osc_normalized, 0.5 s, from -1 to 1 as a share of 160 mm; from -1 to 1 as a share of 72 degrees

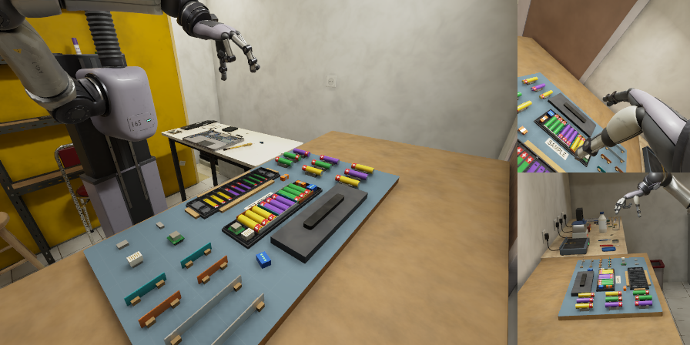R 513 13 325, 23 16 -96, 97 -16 21, 81, tips 13 -11 103, 20 89 104, 5 90 105, -9 34 56. Base. Camera 848 -434 350, -49 75 -44, 85 53 -4

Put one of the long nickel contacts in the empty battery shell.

[0.475, -0.059, 0.275, 0.256, -0.294, -0.034, -1.00, 0.000, 0.000, 0.000, 0.000, 0.000, 0.000, 0.000, 0.000, 0.000, 0.000, 0.000, 0.000, 0.000, 0.000, 0.000]
